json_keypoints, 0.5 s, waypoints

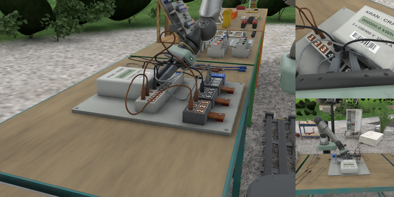R 513 374 870, 52 53 -67, 72 -70 0, 21. Base. Camera 195 1307 1170, 34 -87 -35, -93 -36 -1
{"arm": {"points": [450.7, 309.7, 950.2, 498.1, 387.9, 869.9, 527.4, 359.5, 869.9]}, "base": [0.0, 0.0, 0.000]}

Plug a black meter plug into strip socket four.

{"arm": {"points": [443.0, 302.5, 970.6, 490.7, 380.4, 890.1, 519.9, 351.8, 890.2]}, "base": [0.0, 0.5, 0.000]}
